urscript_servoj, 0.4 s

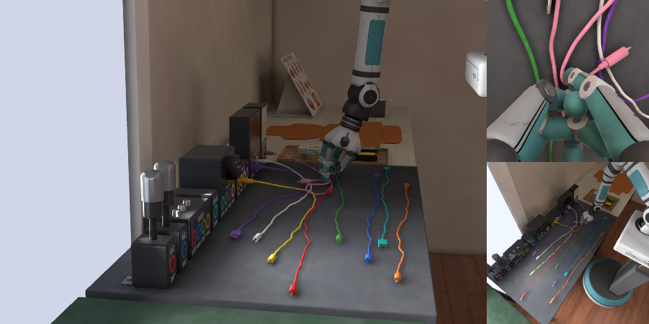R joints 19 55 119 -51 -18 84, 520 -95 20, 35 13 -93, 60 -79 12, 16, tips 0 17 121, 9 -6 150, 4 9 150, 16 -13 99, 23 8 77. Torso joints 813. Base. Camera 359 1984 519, 19 -96 -21, -98 -19 0
servoj([0.3337, 0.9563, 2.0828, -0.8825, -0.3146, 1.4672])
rq_move(229)
set_thumb([0.000, 0.017, 0.121])
set_index([0.009, -0.006, 0.150])
set_middle([0.004, 0.009, 0.150])
set_ring([0.016, -0.013, 0.099])
set_little([0.023, 0.008, 0.077])
set_torso([0.813])
set_base([0.000, 0.000, 0.0000])

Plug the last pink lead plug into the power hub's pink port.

servoj([0.3328, 0.9602, 2.0798, -0.8783, -0.3142, 1.4642])
rq_move(219)
set_thumb([0.000, 0.028, 0.100])
set_index([0.012, -0.005, 0.150])
set_middle([0.008, 0.010, 0.149])
set_ring([0.012, -0.017, 0.094])
set_little([0.019, 0.006, 0.093])
